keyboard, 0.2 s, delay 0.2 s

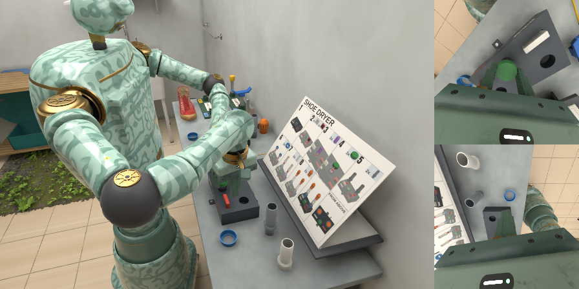R 23 522 528, -1 100 1, -90 0 -45, 0. L -16 668 733, 0 100 0, 65 0 76, 41. Base. Camera 772, -3 57 82, 100 5 0

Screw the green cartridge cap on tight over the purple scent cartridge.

L> f6 x9
